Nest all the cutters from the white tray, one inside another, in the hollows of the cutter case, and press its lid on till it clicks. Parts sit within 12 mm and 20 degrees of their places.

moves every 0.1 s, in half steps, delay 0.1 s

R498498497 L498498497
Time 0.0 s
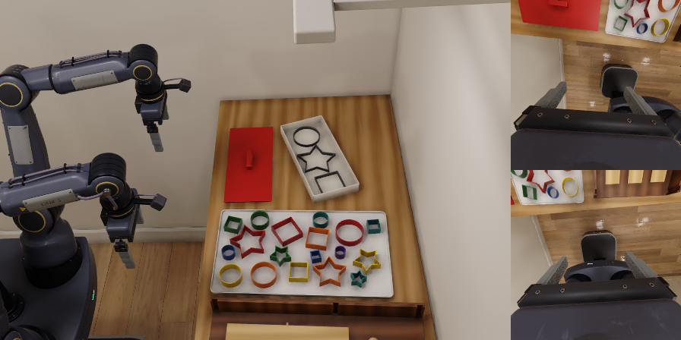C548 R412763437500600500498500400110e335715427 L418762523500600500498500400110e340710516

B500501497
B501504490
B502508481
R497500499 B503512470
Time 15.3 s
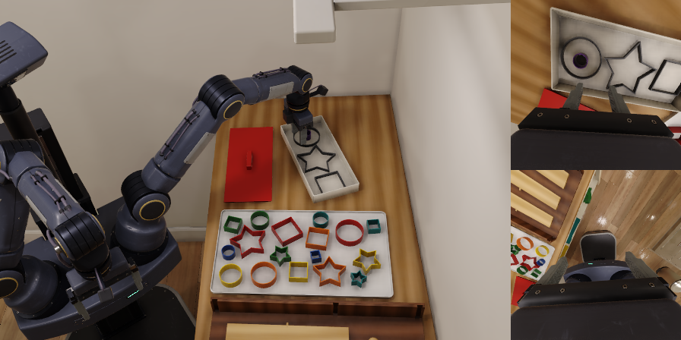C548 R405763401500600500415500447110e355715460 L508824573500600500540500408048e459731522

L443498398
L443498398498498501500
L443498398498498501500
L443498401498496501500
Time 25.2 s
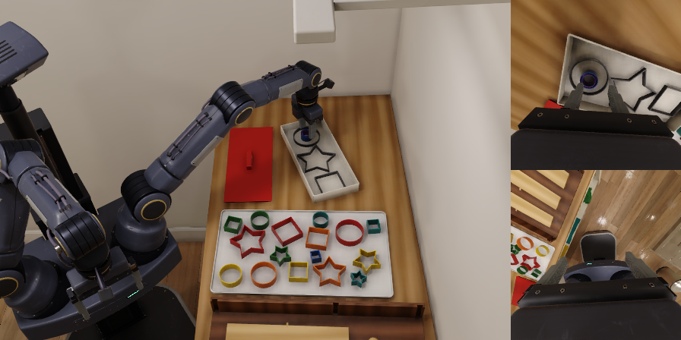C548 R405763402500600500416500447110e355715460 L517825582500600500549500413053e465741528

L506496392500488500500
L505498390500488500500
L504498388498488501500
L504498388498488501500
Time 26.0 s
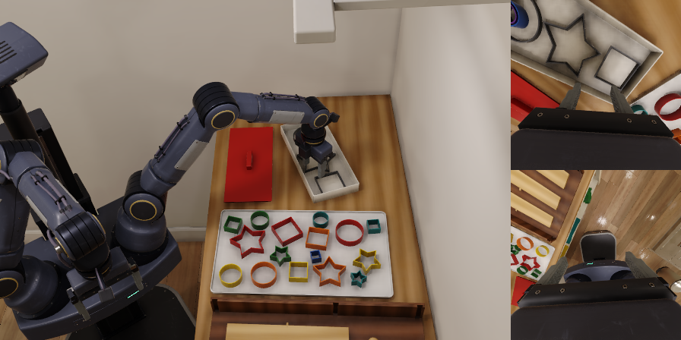C548 R405763401500600500416500447110e355715460 L519823535500600500564500423056e457725506

L504498388500488500500
L505498390499488498500
L504504398499490498500
L503512411500490500500
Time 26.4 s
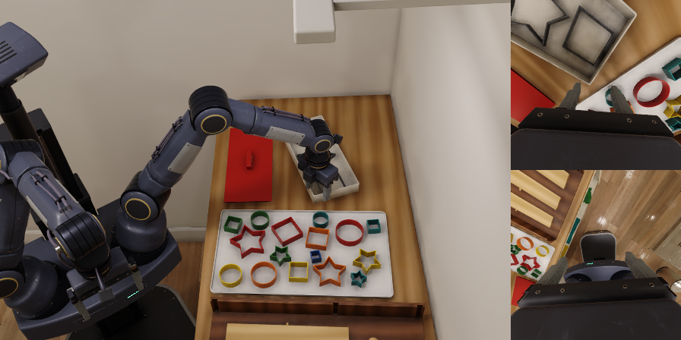C548 R405763401500600500416500447110e355715460 L520823515500600500570500428056e456723501

L500520440
L499520467500496500500
L498514489
hold
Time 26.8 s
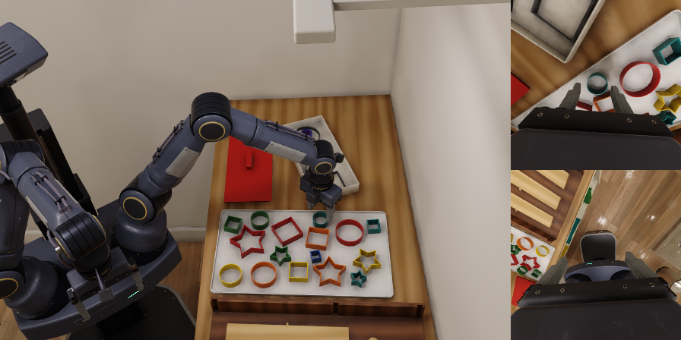C548 R406763401500600500416500447110e355715460 L521827501500600501573501432056e457723496

hold
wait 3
L498496501
hold
hold
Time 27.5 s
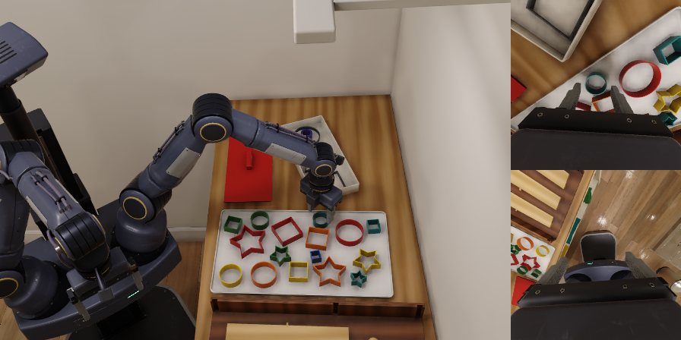C548 R405763401500600500416500447110e355715460 L521828501500600500573500432056e457724496

L497498502
hold
L498500501
L497510499
L497524499
L497528499
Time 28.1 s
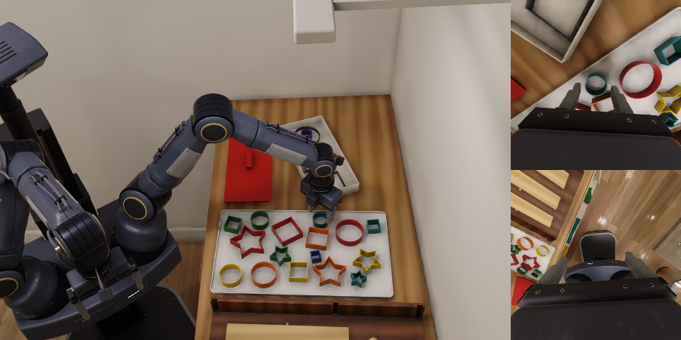C548 R405763401500600500416500447110e355715460 L521829501500600501573500432056e458724496

L498524501
L498512501
hold
L497498499
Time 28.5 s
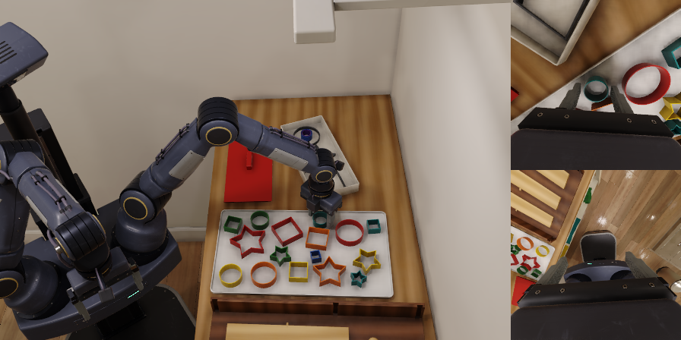C548 R405763401500600500416500447110e355715460 L521834501500600500573500432056e460726495

L497498499499500498485
hold
hold
hold
hold
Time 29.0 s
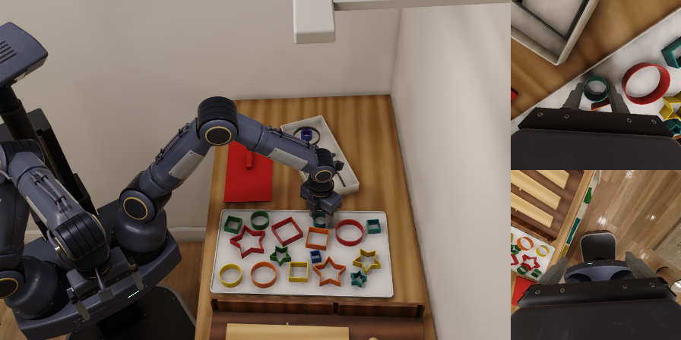C548 R405763401500600500416500447110e355715460 L521834501500600500573500432045e460726495

hold
L498498501500500500495
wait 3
L496468501
L496440505
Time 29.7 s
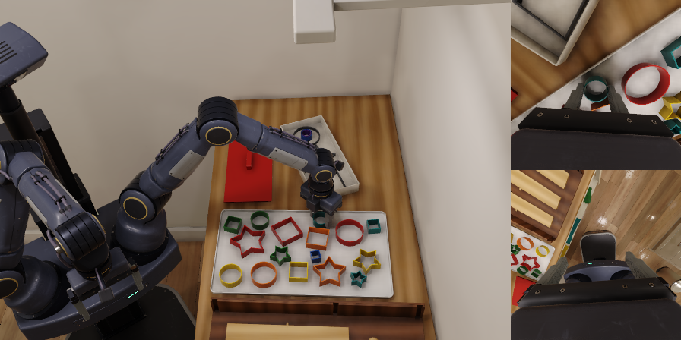C548 R406763401500600500416500447110e355715460 L521832501500600500573500432045e459725495

L496428529500502500500
L493442561
L492466588500504500500
L490484603500504500500
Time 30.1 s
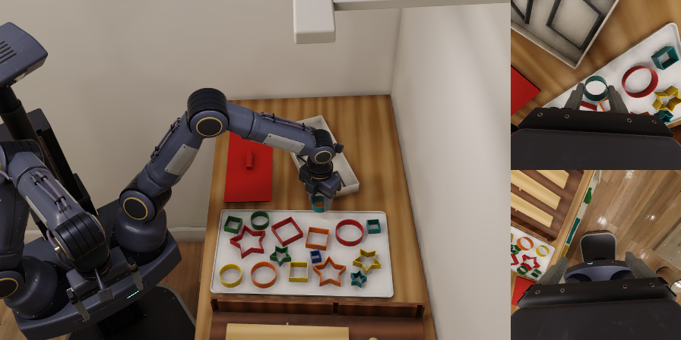C548 R405763401500600500416500447110e355715460 L521821509500600500573500431045e455722498

L490496610500504500500
L490498610500504500500
L490498610500504500500
L489498609500504500500
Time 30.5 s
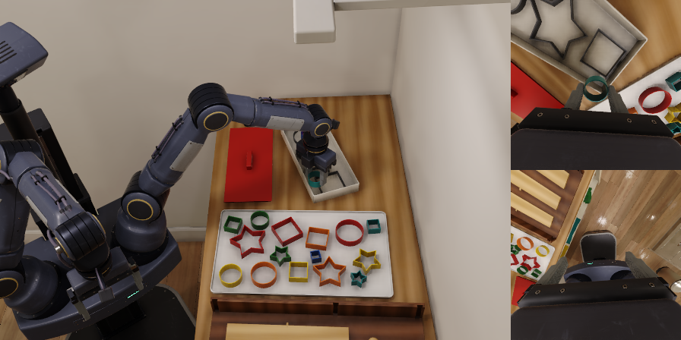C548 R405763401500600500416500447110e355715460 L520820531500600500570500429045e456723504

L489498609502504499500
L490498610502504499500
L490498610502504499500
L492498609500504500500
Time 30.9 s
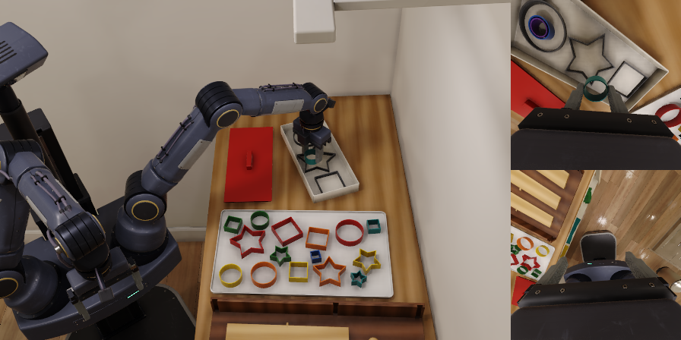C548 R405763401500600500416500447110e355715460 L518820557500600500568500427045e461730513

L491498608500504500500
L489500609500504500500
L490504603502504499500
L490508589502504499500
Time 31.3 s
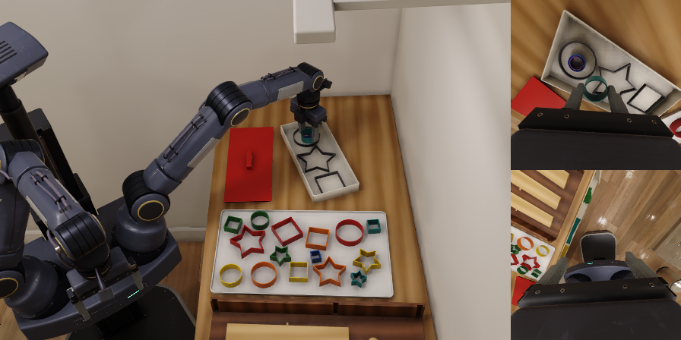C548 R405763401500600500416500447110e355715460 L517821579500600500566500425045e465739524

L494514562
L496518534
L497514514
hold
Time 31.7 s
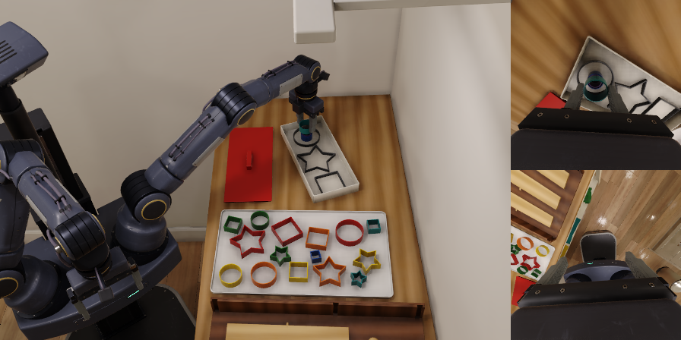C548 R405763402500600500416500447110e355715460 L516824588500600500565500424045e467745530

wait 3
L499498498
hold
L499498498
hold
hold
L499506498
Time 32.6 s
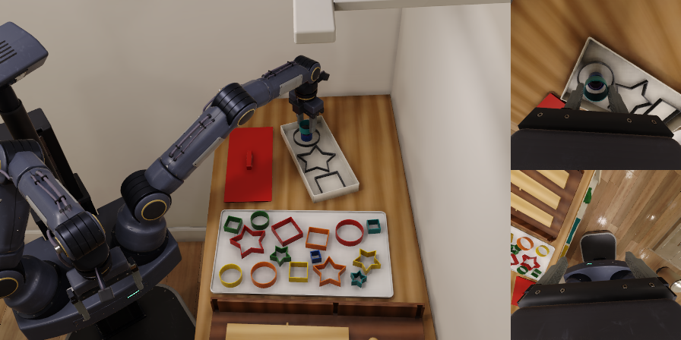C548 R405763401500600500416500447110e355715460 L516824588500600500565500424045e467745530

L498516501
L498522501
L498520501
L499518498
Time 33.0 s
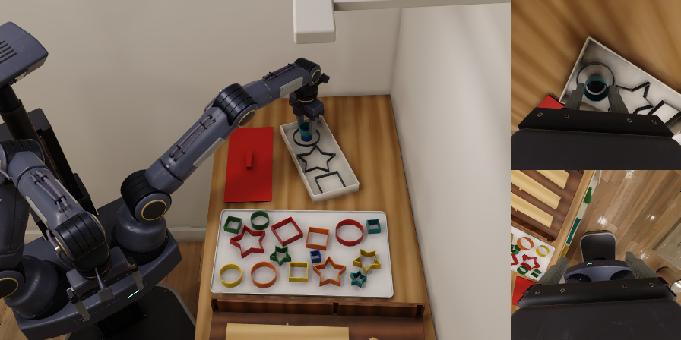C548 R405763401500600500416500447110e355715460 L516828588500600500565500424045e468747531

L499516498
L497520499
L497524499
L497516499
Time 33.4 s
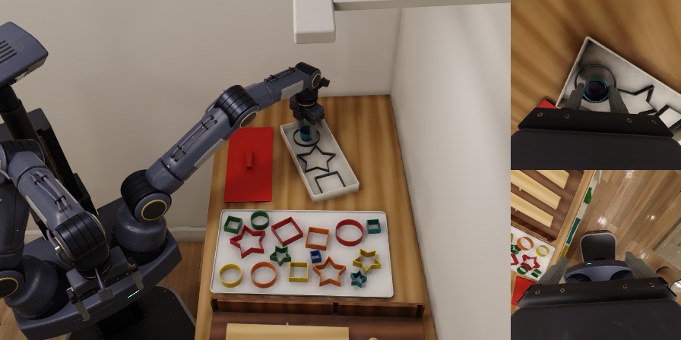C548 R405763401500600500416500447110e355715460 L517831588500600500565500424045e468748531

L497504499
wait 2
L497498499500500500510
L497498499500500500508
hold
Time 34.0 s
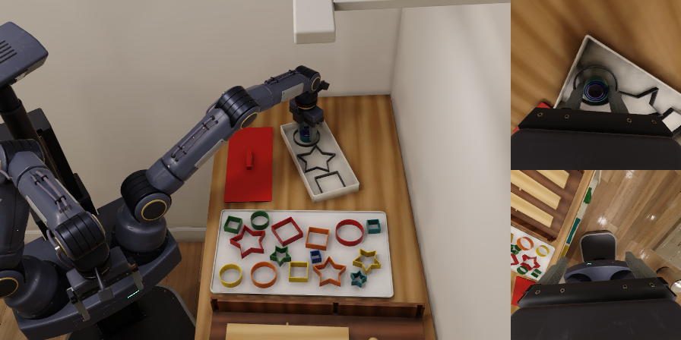C548 R405763401500600500416500447110e355715460 L516834588500600500565500424045e468749531

hold
hold
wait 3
L500478500
L497460495500500500511
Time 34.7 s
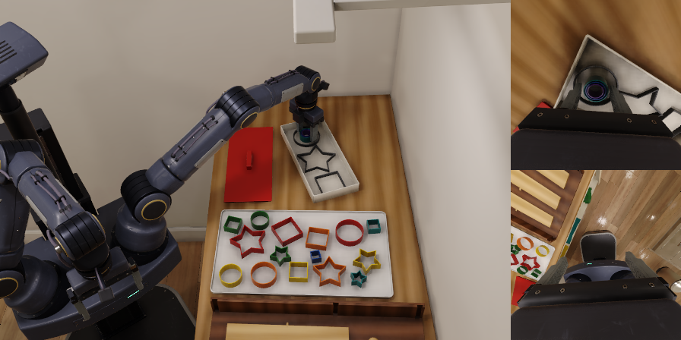C548 R405763401500600500416500447110e355715460 L516834588500600500565500424053e468749531

L484446470500492500500
L468452439500484500500
L461466413500478500500
L453486399500474500500
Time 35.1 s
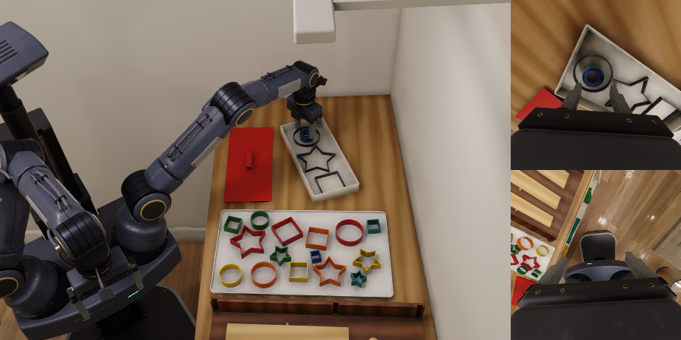C548 R405763401500600500415500447110e355715460 L513824580500600500570500429055e463736522

L450498394498474501500
L449498392498474501500
L450498394500474500500
L450498394500474500500
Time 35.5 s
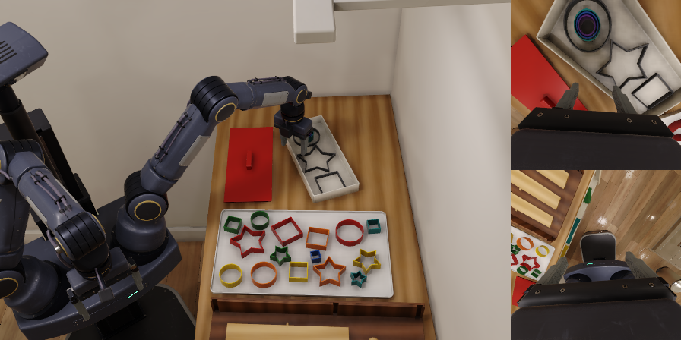C548 R405763401500600500416500447110e355715460 L504823561500600500581500441064e455725514

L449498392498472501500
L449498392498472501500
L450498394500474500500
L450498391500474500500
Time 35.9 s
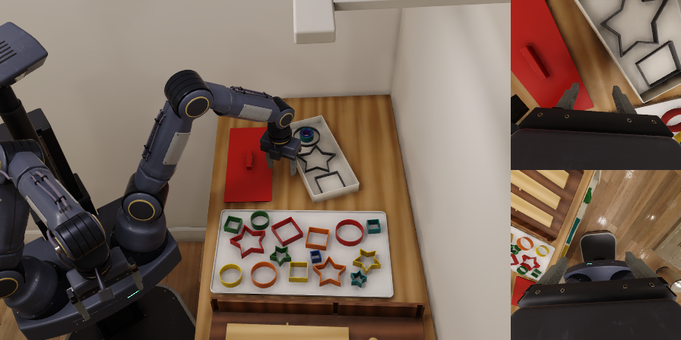C548 R405763401500600500416500447110e355715460 L494823539500600500591500458064e442715508

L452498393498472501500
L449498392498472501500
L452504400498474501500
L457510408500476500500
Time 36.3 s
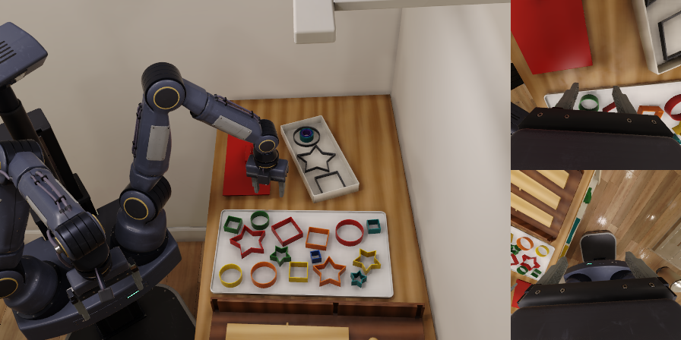C548 R405763401500600500416500447110e355715460 L483823515500600500597500478064e426709511

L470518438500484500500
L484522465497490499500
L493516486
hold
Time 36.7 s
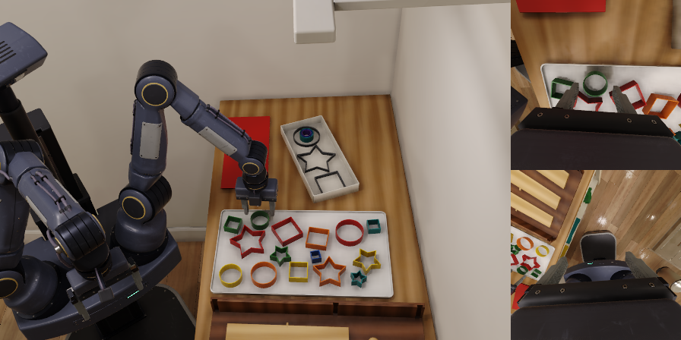C548 R405763401500600500416500447110e355715460 L478827504500600500599500487064e426709511

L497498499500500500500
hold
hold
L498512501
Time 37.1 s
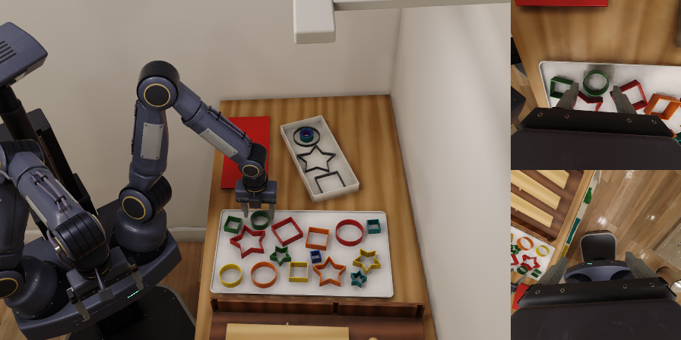C548 R405763401500600500416500447110e355715460 L477828503500600500599500488064e427710511

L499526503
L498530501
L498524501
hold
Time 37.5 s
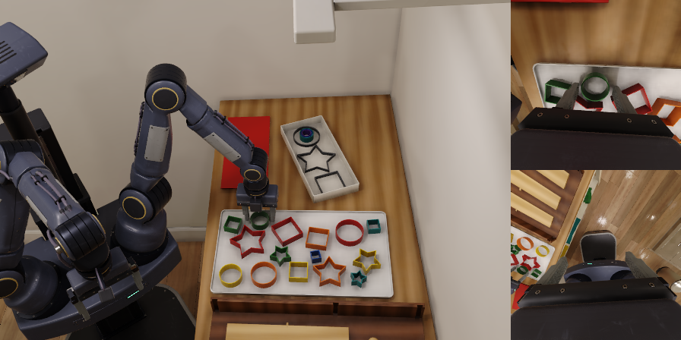C548 R405763401500600500416500447110e355715460 L478833503500600500599500488064e431711509

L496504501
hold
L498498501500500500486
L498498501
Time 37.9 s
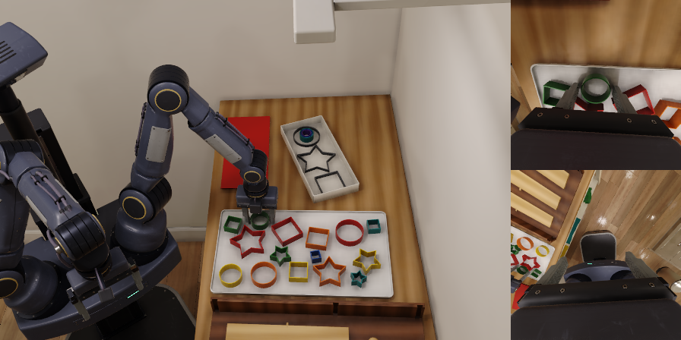C548 R405763401500600500416500447110e355715460 L478834503500600500599500488064e433711508

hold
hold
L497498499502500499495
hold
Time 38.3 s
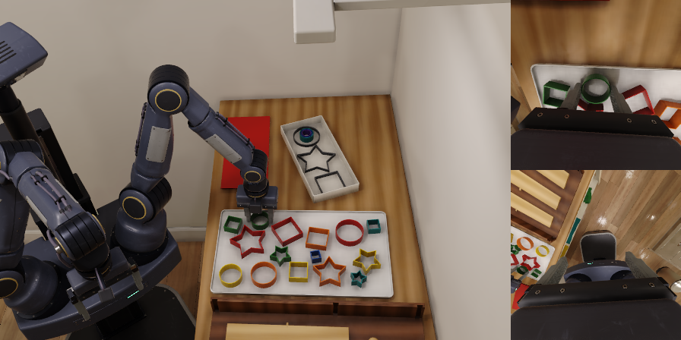C548 R405763401500600500416500447110e355715460 L478834503500600500599500488053e433711508

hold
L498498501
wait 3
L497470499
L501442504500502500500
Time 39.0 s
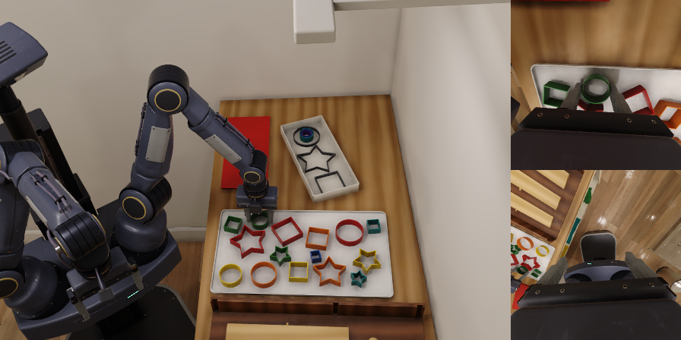C548 R405763401500600500416500447110e355715460 L478834503500600500599500488053e433711508

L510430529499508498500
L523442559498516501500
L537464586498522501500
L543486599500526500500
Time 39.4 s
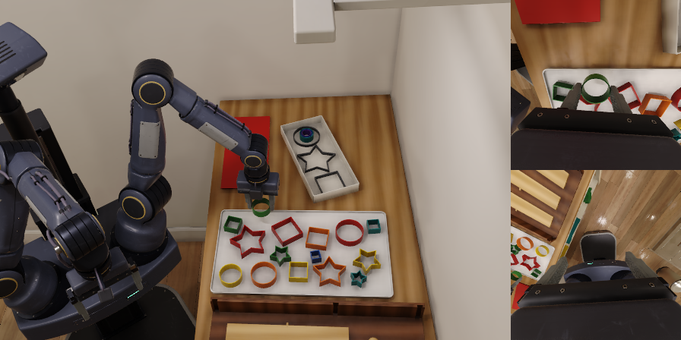C548 R405763401500600500416500447110e355715460 L480822509500600500598500483053e424709512

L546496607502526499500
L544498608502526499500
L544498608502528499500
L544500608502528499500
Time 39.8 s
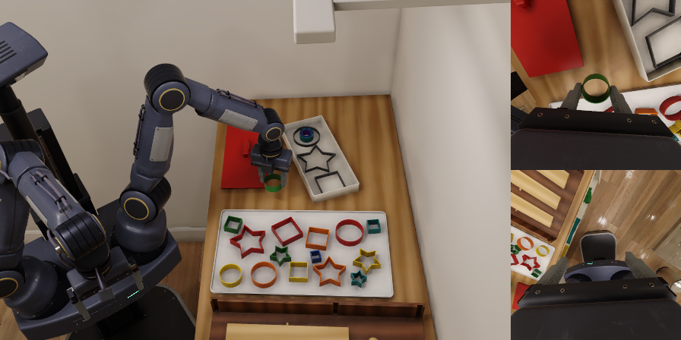C548 R405763401500600500416500447110e355715460 L490820530500600499594500465053e434711508

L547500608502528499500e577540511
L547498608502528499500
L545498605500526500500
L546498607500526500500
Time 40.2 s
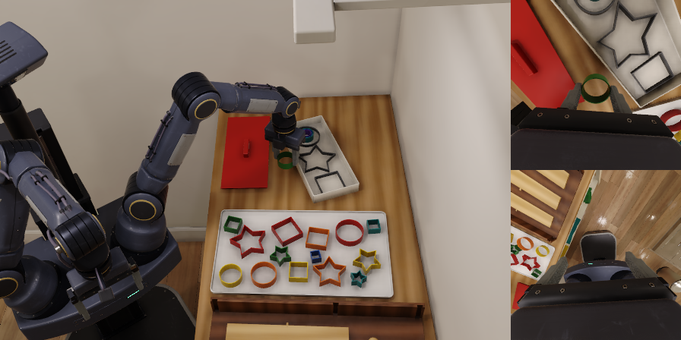C548 R405763401500600500416500447110e355715460 L500820552500600500585500448053e449719509

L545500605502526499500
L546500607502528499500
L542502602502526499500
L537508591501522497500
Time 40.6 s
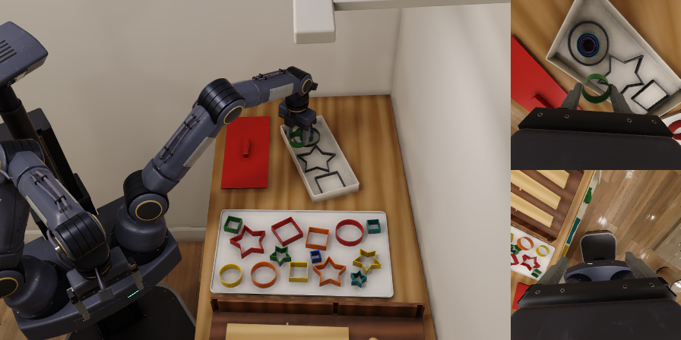C548 R405763401500600500416500447110e355715460 L510821573499600500574500433053e462733519

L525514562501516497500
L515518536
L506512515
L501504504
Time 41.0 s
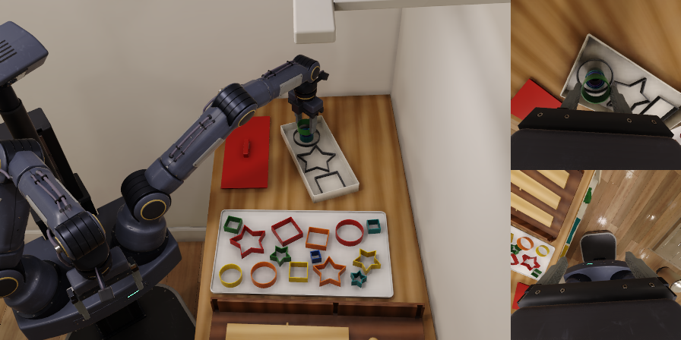C548 R405763402500600500416500447110e355715460 L516824587500600500565500424053e467745529

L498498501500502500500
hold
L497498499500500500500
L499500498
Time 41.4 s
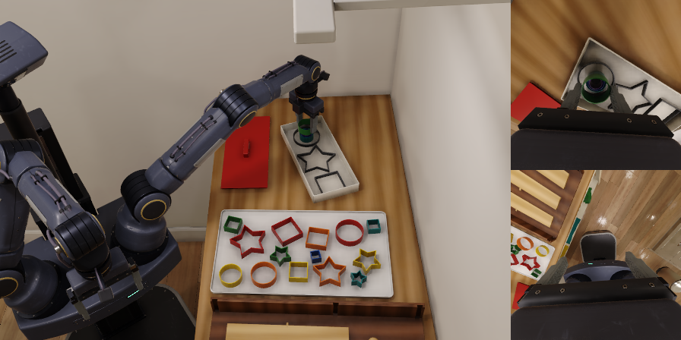C548 R405763401500600500416500447110e355715460 L516824588500600500565500424053e468746530

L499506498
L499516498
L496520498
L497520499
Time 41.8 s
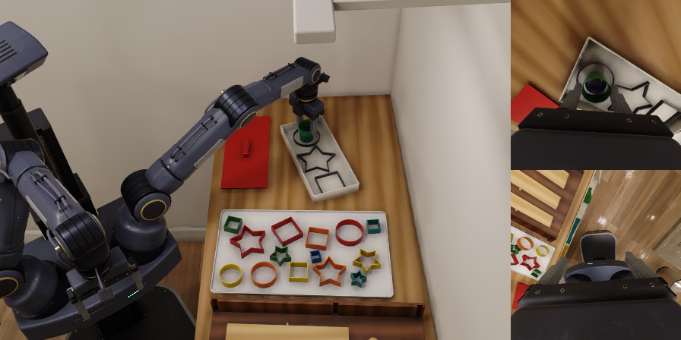C548 R405763401500600500416500447110e355715460 L516827588500600500565500424053e468747530

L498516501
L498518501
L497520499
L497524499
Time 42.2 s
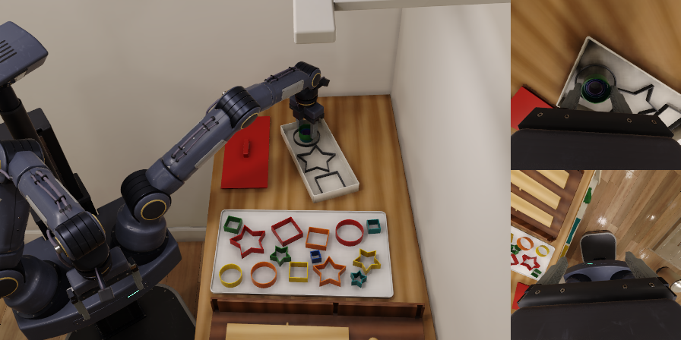C548 R405763401500600500416500447110e355715460 L516831588500600500565500424053e469748530

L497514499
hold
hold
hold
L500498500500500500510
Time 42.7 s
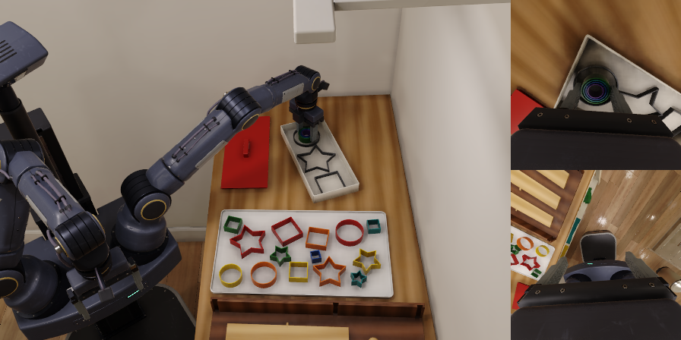C548 R405763401500600500416500447110e355715460 L516834588500600500565500424053e469749530

L499498498500500500508
L497498499
hold
hold
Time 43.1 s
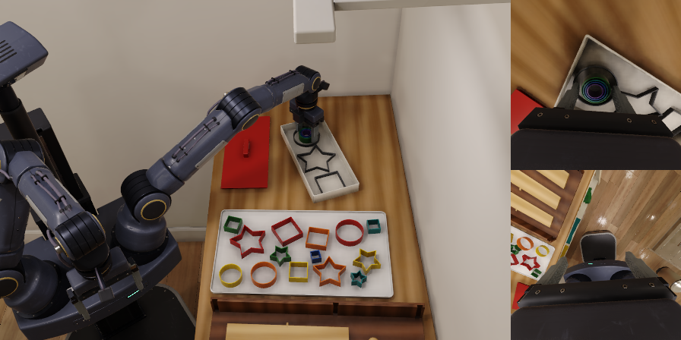C548 R405763401500600500416500447110e355715460 L516834588500600500565500424061e469749530

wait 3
L497480499
L497460495500500500511
L484446470500504500500
L470450438500508500500
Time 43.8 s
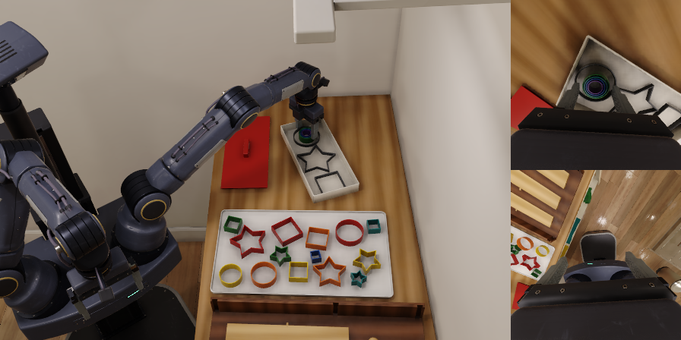C548 R405763402500600500416500447110e355715460 L515828586500600500564500424061e468745528

L458466410500510500500
L453486399500510500500
L452498393500512500500
L450498391500512500500
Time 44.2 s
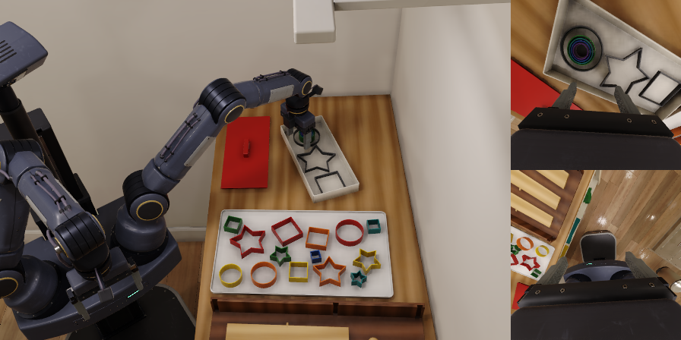C548 R405763401500600500415500447110e355715460 L508823569500600500559500419072e461732519

L452498393500512500500
L452498393498512501500
L452498393498512501500
L452498393498512501500
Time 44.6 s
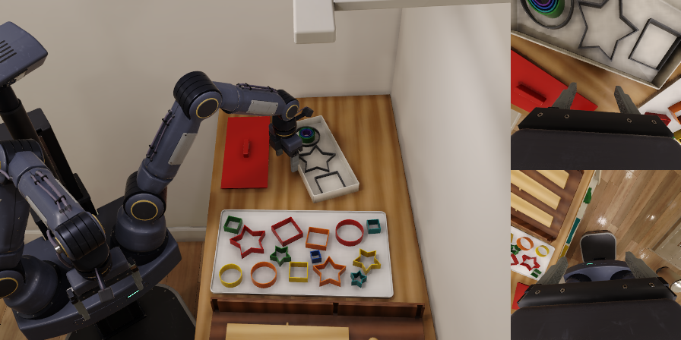C548 R405763401500600500416500447110e355715460 L498823547500600500552500415072e448719510

L450498391500512500500
L450498391500514500500
L450498391498514501500
L450498394498512501500
